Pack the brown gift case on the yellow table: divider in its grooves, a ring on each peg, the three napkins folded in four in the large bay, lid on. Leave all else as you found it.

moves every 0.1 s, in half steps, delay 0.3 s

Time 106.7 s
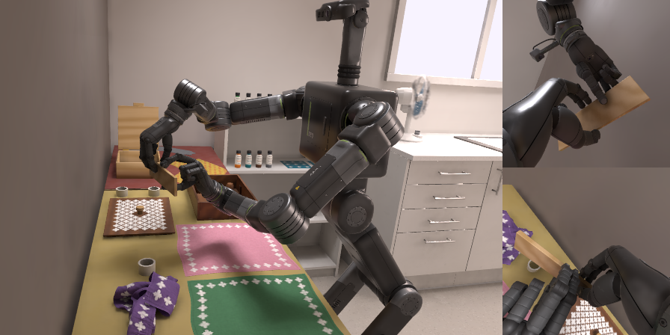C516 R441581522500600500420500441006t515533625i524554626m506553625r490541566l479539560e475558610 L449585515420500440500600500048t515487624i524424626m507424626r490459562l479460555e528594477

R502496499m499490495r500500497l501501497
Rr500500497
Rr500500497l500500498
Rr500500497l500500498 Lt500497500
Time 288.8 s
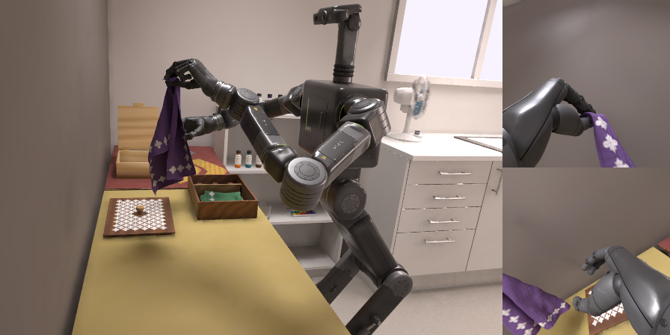C516 R448572595478526406403500523050t515514624i523579625m507579625r490540566l478539560e516565704 L446522540405525517524597496000t514464625i523451625m508450626r490457556l478459551e536570471

hold
hold
hold
hold
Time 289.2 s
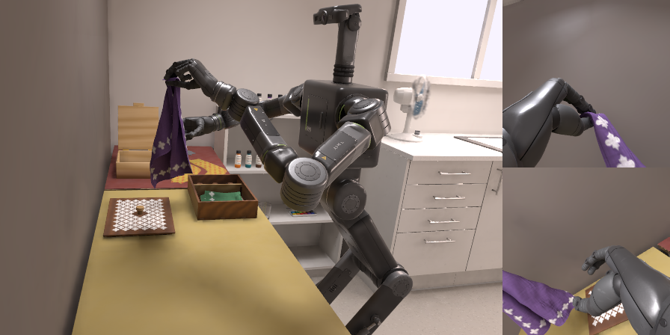C516 R448572594478526406403500523050t515514624i523579625m507579625r490540566l478539560e516565704 L446522540405525517524597496000t514464625i523451625m508450626r490457556l478459551e536570471

hold
hold
hold
hold
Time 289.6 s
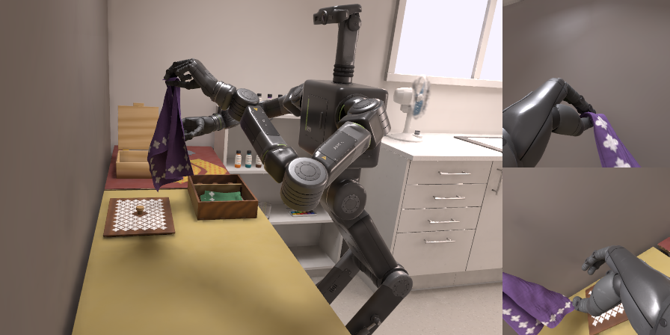C516 R448572594478526406403500523050t515514624i523579625m507579625r490540566l478539560e516565704 L446522540405525517524597496000t514464625i523451625m508450626r490457556l478459551e536570471

hold
hold
B497502500
B490510500
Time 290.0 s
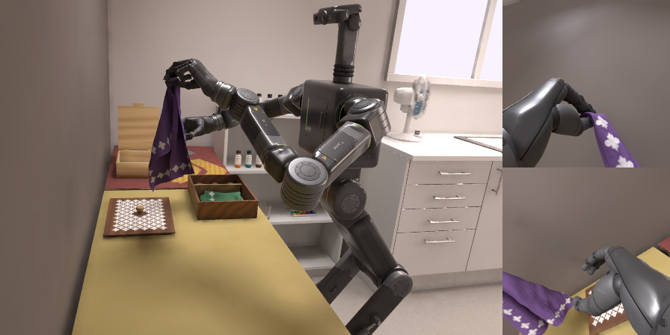C516 R448572594478526406403500523050t515514624i523579625m507579625r490540566l478539560e516565704 L446522540405525517524597496000t514464625i523451625m508450626r490457556l478459551e536570471

B479520500
B468530500
B460537500
B455542501
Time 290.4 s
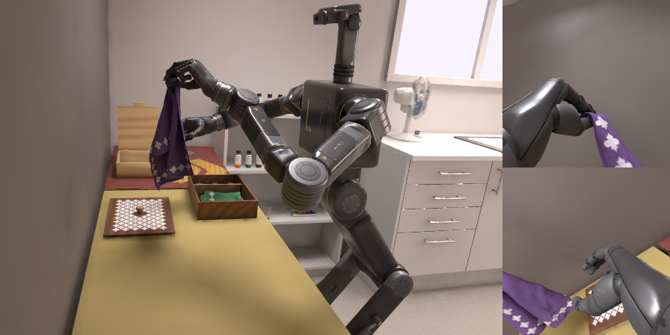C516 R449573594478526406403501523050t515514624i523579625m507579625r490540566l478539560e521565701 L447522539405525517525597496000t514464625i523451625m508450626r490457556l478459551e541570468

B454543501
B457540500
B464534500
B473525500
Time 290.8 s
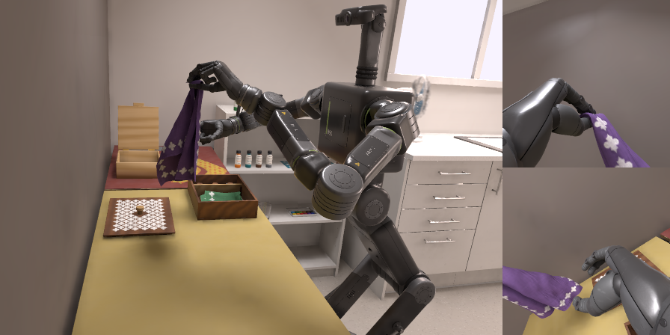C516 R472571581478526406403500523050t515514624i523579625m507579625r490540566l478539560e542565690 L470522527405524517524597496000t514464625i523451625m508450626r490457556l478459551e562570456

B484515500
hold
hold
hold
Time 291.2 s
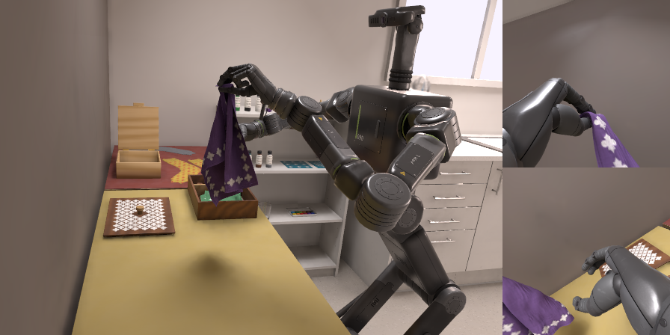C516 R489571572478526406403500523050t515514624i523579625m507579625r490540566l478539560e556565682 L487521518404524517524597496000t514464625i523451625m508450626r490457556l478459551e576570449

hold
hold
hold
hold
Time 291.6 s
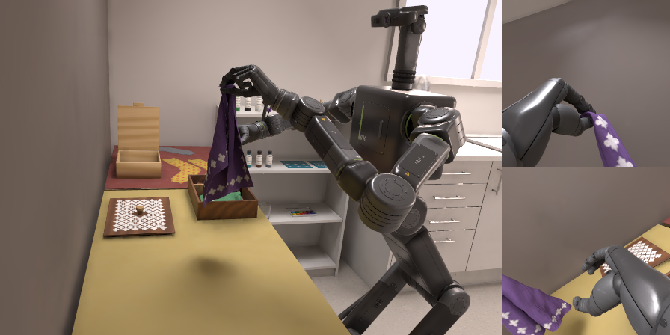C516 R487572573478526406403500523050t515514624i523579625m507579625r490540566l478539560e556565682 L485522519405525517525597496000t514464625i523451625m508450626r490457556l478459551e576570449

hold
hold
hold
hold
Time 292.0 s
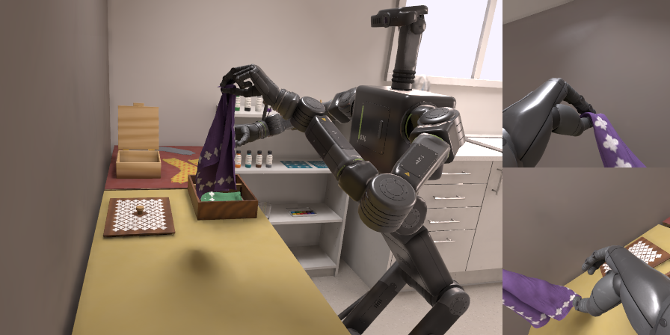C516 R488572572478526406403500523050t515514624i523579625m507579625r490540566l478539560e557565682 L486522518405525517524597496000t514464625i523451625m508450626r490457556l478459551e576570449

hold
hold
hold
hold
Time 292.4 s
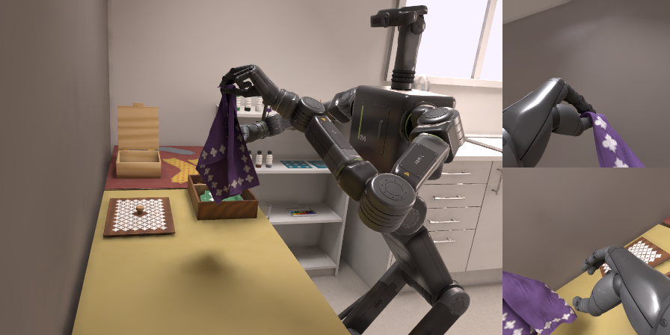C516 R488572573478526406403500523050t515514624i523579625m507579625r490540566l478539560e557565682 L486522518405525517524597496000t514464625i523451625m508450626r490457556l478459551e576570449

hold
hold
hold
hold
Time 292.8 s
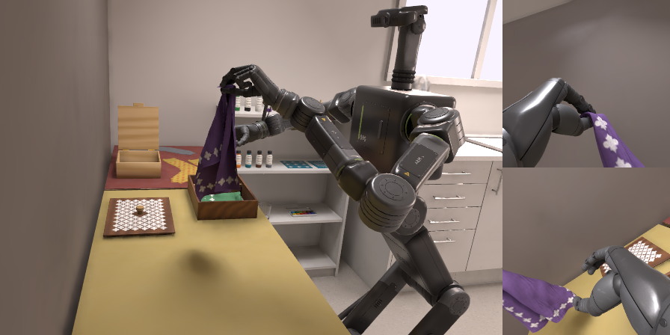C516 R488572573478526406403500523050t515514624i523579625m507579625r490540566l478539560e557565682 L486522518405525517524597496000t514464625i523451625m508450626r490457556l478459551e576570449

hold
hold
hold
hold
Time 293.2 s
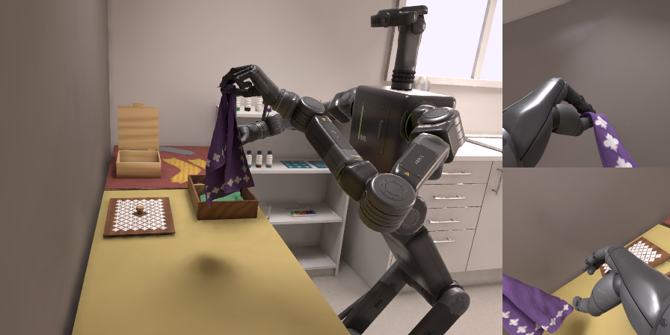C516 R488572573478526406403500523050t515514624i523579625m507579625r490540566l478539560e556565682 L486522518405525517524597496000t514464625i523451625m508450626r490457556l478459551e576570449

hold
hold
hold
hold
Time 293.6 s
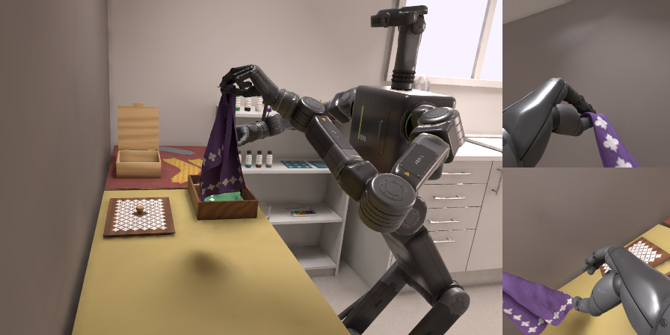C516 R488572573478526406403500523050t515514624i523579625m507579625r490540566l478539560e556565682 L486522518405525517524597496000t514464625i523451625m508450626r490457556l478459551e576570449

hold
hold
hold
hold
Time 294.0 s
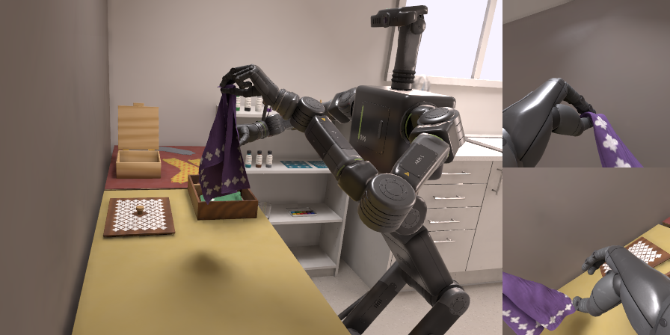C516 R488572573478526406403500523050t515514624i523579625m507579625r490540566l478539560e556565682 L486522518405525517524597496000t514464625i523451625m508450626r490457556l478459551e576570449

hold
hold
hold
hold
